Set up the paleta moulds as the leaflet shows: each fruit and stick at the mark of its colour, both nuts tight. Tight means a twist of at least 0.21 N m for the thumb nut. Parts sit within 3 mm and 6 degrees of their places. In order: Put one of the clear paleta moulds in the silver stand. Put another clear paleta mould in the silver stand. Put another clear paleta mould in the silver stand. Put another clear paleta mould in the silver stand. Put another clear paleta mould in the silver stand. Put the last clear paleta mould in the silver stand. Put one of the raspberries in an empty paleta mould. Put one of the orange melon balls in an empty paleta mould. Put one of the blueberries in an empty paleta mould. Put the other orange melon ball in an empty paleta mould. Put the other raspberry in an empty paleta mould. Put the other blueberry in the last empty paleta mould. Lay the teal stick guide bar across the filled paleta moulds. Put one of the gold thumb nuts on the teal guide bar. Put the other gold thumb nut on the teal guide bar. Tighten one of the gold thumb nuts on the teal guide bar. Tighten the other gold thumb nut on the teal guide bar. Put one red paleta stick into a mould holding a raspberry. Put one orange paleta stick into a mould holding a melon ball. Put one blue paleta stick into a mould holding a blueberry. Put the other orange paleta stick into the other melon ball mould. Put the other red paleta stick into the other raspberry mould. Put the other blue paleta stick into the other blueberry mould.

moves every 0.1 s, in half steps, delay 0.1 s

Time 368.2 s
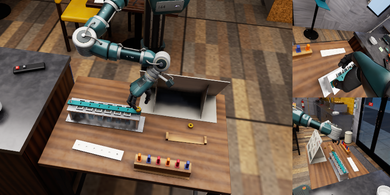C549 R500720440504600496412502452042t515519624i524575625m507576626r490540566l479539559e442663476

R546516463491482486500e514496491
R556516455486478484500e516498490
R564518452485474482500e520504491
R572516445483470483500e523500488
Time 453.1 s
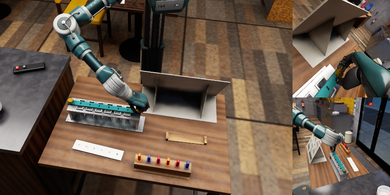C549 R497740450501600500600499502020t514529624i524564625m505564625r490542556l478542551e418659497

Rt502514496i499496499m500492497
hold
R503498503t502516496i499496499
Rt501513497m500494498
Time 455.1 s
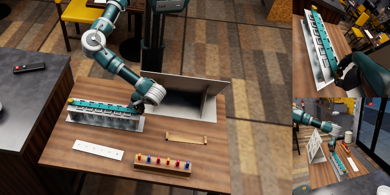C549 R498740450502600499439502579031t515523625i524570625m507570625r490540565l479539559e450662471

R501498502499386503500
R501500502499386503500
R503500501500388500500
R503500503500394500500
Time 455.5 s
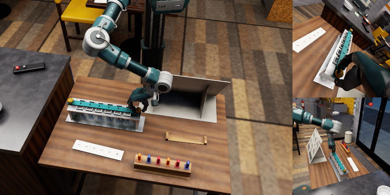C549 R498740450502600499401502511031t515523625i524570625m507570625r490540566l478539560e453657468

R501498504500408500500
R501498504498426501500
R501498504498456501500
hold
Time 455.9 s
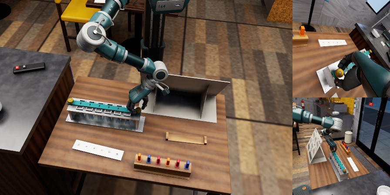C549 R498740450502600499413501450031t515523625i524570625m507570625r490540566l478539560e448651468

R503500501500498500500
hold
hold
Rt500504500i500498500m500497500
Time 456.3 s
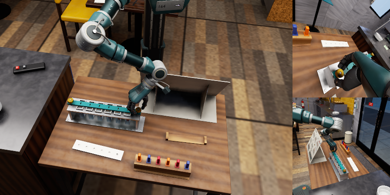C549 R498740450502600499414501449031t515523625i524570625m507570625r490540566l478539560e448651468

R501498504500502500500t500506500i500496500m500495500
R501498504500504500500t500506500m500495500
R501500502500510500500t500504500i500496500m500496500
R501500502500532500500t500502499i500501500m500499499
R501500502501560502500t501514496i499495499m499493497r500500499l501500499
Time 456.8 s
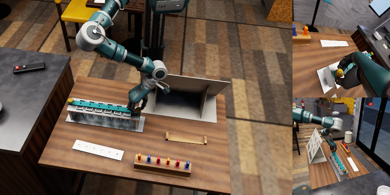C549 R498740450502600499411501454023t515528625i524565625m507566626r490540566l478539560e449652468

R503500501501586502500t503525491i499490497m499489495r500500497l501500497
R503500501500602500500t504528489i498487496m499487495
R501498502500610500500t504527490r500500497l501500497e513522502
R499498503500614500500t504524491r500500497l501501497
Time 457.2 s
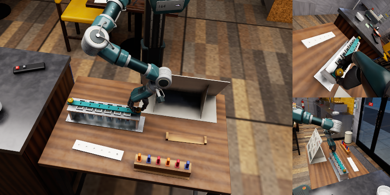C549 R498740450502600499401502514019t515531624i524565625m506564625r490540563l479539557e453658468

R499498503500614500500t503524492i499489497m500489496
R499498503500614500500t503522492m500490496r500500497l500500498
R499498503500614500500t502521493i499490497l500500498
R499498504500616500500t502519494i498492498m500492497r500501497l500500498
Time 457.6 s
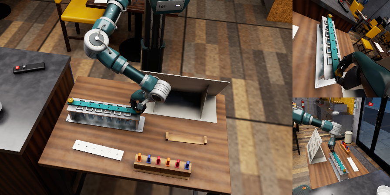C549 R498740450501600499441501581019t515530624i524565625m506564625r490540560l479540554e451662471

R499498504500616500500t502517495i498493498l500501498
R499500504500614500500t502516495m500493498r500501498
R501500504500614500500i499494498r500501498l500501499
R501500504497614499500t502516496m500494498l500501499
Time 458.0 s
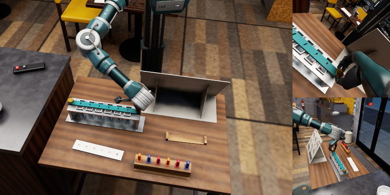C549 R497740450500600499517501598020t515529624i523565625m506564625r490541557l479540552e440664478

R502498506497614499500r499501499
R502498506499614498500t503516495r499502499
R501500504500614500500
R501500504500610500500
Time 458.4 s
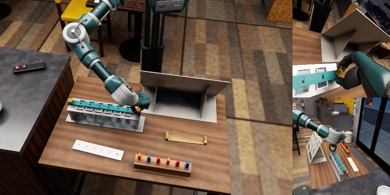C549 R497740450500600499583500556020t514529624i524565625m506564625r490543556l478541551e425663490

R504498505497594499500
R504498505497574499500t503518495i499492498m500492497
R504498505497544499500
R504498505499518498500t503519494
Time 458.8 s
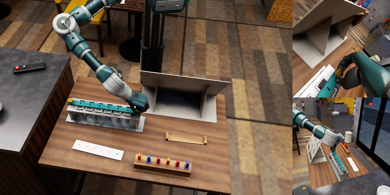C549 R497740450501600500600499498020t515530624i524565625m506564625r490543556l478541551e417659498

hold
Rt503518495
Rt502513497i499495499m500495498
R504498505498496501500t501504499i500498499m500498499
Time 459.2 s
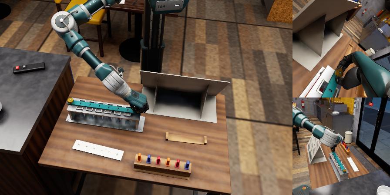C549 R497740450501600500600499494020t515529624i524564625m506564625r490543556l478541551e417659498

R503498503498488501500t500499500i500501500m500501500
R503498503498464501500i500501500m500501500
R503500503498438501500t500499500i500502500m500502500e529510467
R503500501500414500500t500498500i500503500m500502500
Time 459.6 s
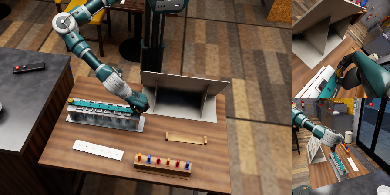C549 R497740450501600499598499517024t515527625i524566625m506566625r490543556l478541551e419661495

R503500501500398500500t500497500i500503500m500504500
R503498501500388500500t500497499m500503500
R501498504501386502500r500498502l500499501
R501498502499384503500t500499500r500499504l500499503
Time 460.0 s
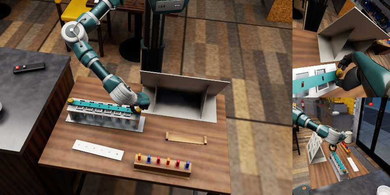C549 R497740450501600499561500579030t515524624i524569625m506569625r490543556l478541551e432664483

R501500502499384503500i500501500r500498507l501497504
R501498502501386502500l501499505
R501498502501386502500r500500504
R501498502499384503500r500500502l500500502
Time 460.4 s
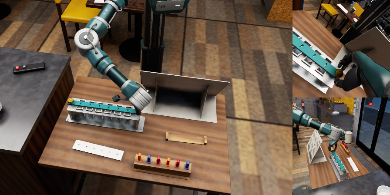C549 R497740450502600499495501600031t515523624i524570625m506570625r490541563l479539556e443664476

R501500502499384503500r500500502l500500502
R501500502499386503500e534478475
R501500502498386501500r500500502l501500502
R503498501498386501500r500499501
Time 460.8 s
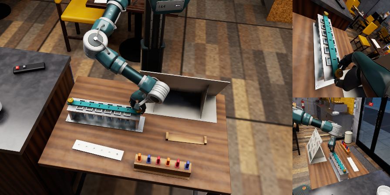C549 R497740450502600499425502566031t515523624i524570625m506570625r490541565l478539558e452662470

R503498501499386503500
R503500501499388503500
R501500502500392500500
R501498504500406500500
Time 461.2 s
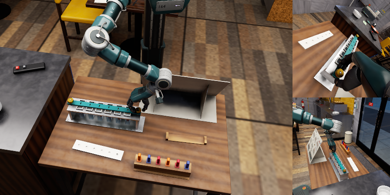C549 R498740450502600499402502482031t515523624i524570625m506570625r490540566l479539559e451655468

R501498504500426500500
R503500503500458500500
R503500501500484500500
hold
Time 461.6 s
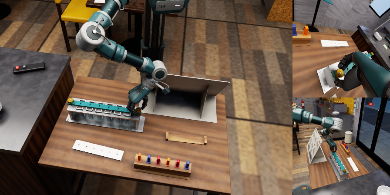C549 R498740450502600499414501449031t515523624i524570625m506570625r490540566l479539559e448651469

R501498504
hold
Rt500503500i500498500m500497500
Rt500506500i500496500m500495500
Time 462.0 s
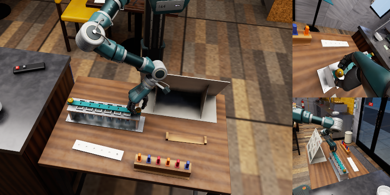C549 R498740450502600499414501449031t515523624i524570625m506570625r490540566l479539559e448651469

R501498502498502501500m500495500
R501498502498504501500t500505500i500496500m500496500
R501500502500510500500t500501499i500501500m500499499
R503500501500532500500t501513496i499496499m500494497r500500499l500500499
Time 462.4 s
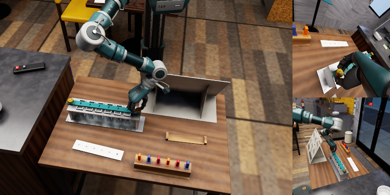C549 R498740450502600499412501452023t515527625i524566625m506565626r490540566l479539559e448652469

R503500501500560500500t503524492i498490497m500489495r500500497l500500497
R502498499500586500500t504530489i498487496m500487495
R500498500500602500500i498487496m499486494r500500497l501501497
R501498502500610500500r500500497e517520500
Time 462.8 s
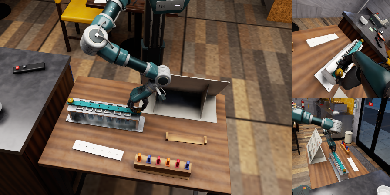C549 R498740450502600499400502504019t514530624i524564625m506564625r490540563l479539556e452657469

R499498503500614500500t504526491i498488497m499487495l501501498e513502495
R499498503500616500500t504524492i498490497m500488496r500500497l500500498
R499498503500616500500t503522492i499491497m500490496l500500498
R499500503500616500500t503519494i499492498m500491497r500501497l500500498
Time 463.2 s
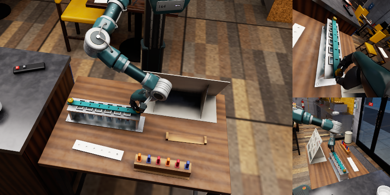C549 R498740450501600498433502575019t515530624i524565625m506564625r490540559l479540554e452659469

R499500503500614500500t502516495i499493498m500493497l500501498
R499500504500614500500t502515495i499494498r500501498
R499500504499616498500t502514496r500501499l500501499
R499500504499616498500t502514496i499495498r500501499l500501499
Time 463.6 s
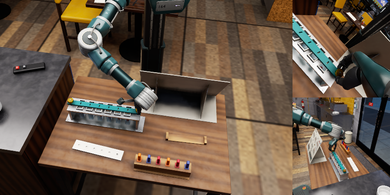C549 R497740450500600499497501600020t515529624i524564625m506564625r490541557l478541552e447662473

R501498504499616498500t502517495i499494498r500501499
R501498504500614500500t503519494i499493498m500492497r499501499
R501500504500614500500t503520494i499492498r499501499
R501500504499614498500m500491497
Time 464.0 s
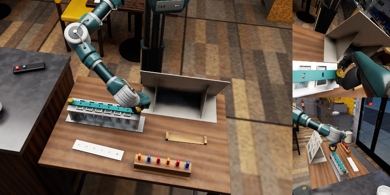C549 R497740450500600499577501564020t515529624i524564625m506563625r490542556l478542551e429662486

R501498504497608499500
R501498504499578498500r500501500
R502498506499546498500
R503498503499528498500
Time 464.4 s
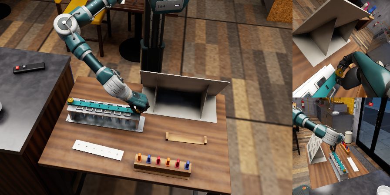C549 R497740450501600499599499513019t514530624i524564625m506564625r490543556l478542551e419659495

R504498505498524501500t503518495m500491497
R504498505498522501500
R504498505500520500500
R503498503500514500500t502517495i498494498m500493497
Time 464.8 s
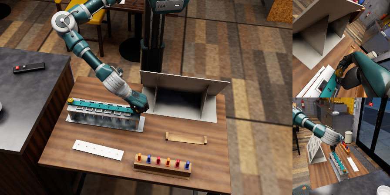C549 R497740450501600499600499498020t515529624i524564625m506563625r490543556l478542551e417658497

Rt502516495
Rm500494497
Rt503515496i499495499
Rt502512497i500496499m500495498
R503498503500496500500t501504499i500498499m500498499
R501498504500488500500t500499500i500501500m500501500
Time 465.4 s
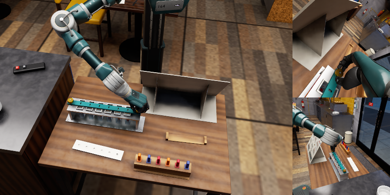C549 R497740450501600499600499495020t515529624i523565625m506564625r490543556l478542551e417658497

R501498504500466500500t500499500m500501500
R501500504500440500500t500499500i500502500m500502500
R503500503500414500500t500498500i500502500m500502500
R503500501500398500500t499497500i500503500m500503500
